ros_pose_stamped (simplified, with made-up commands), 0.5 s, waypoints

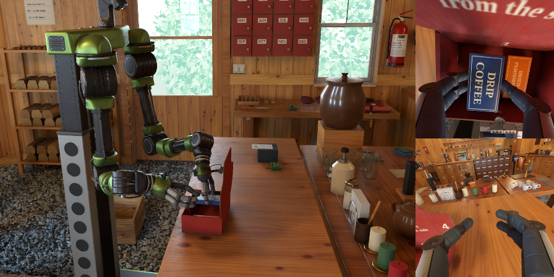R 477 -416 1050, 95 2 -31, 2 -100 -1, 40, tips 0 -29 145, 12 28 147, -12 28 146. L 465 -100 899, 17 1 -99, 1 -100 0, 51, tips 0 34 145, 12 -34 146, -12 -34 146. Base. Camera 772 -1631 1650, -19 93 -30, 98 19 -1
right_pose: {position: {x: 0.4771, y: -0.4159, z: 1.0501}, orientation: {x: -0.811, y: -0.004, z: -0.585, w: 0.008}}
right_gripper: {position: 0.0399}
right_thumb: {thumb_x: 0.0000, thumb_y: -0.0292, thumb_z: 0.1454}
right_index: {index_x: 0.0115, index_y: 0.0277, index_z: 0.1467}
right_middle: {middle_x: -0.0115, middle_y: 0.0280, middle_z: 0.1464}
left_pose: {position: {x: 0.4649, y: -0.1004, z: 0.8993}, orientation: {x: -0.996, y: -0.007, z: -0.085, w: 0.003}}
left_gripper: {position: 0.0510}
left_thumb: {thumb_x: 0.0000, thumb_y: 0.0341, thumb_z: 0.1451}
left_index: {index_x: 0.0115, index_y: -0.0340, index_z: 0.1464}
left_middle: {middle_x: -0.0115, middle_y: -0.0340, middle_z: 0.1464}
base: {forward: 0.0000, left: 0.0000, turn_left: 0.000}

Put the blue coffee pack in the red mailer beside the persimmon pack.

right_pose: {position: {x: 0.4771, y: -0.4157, z: 1.0502}, orientation: {x: -0.810, y: -0.005, z: -0.586, w: 0.007}}
right_gripper: {position: 0.0401}
right_index: {index_x: 0.0115, index_y: 0.0279, index_z: 0.1468}
right_middle: {middle_x: -0.0115, middle_y: 0.0278, middle_z: 0.1465}
left_pose: {position: {x: 0.4642, y: -0.0981, z: 0.8416}, orientation: {x: -0.996, y: -0.006, z: -0.086, w: 0.003}}
left_gripper: {position: 0.0360}
left_thumb: {thumb_x: 0.0000, thumb_y: 0.0263, thumb_z: 0.1434}
left_index: {index_x: 0.0115, index_y: -0.0290, index_z: 0.1454}
left_middle: {middle_x: -0.0115, middle_y: -0.0290, middle_z: 0.1454}
base: {forward: 0.0000, left: 0.0002, turn_left: 0.000}
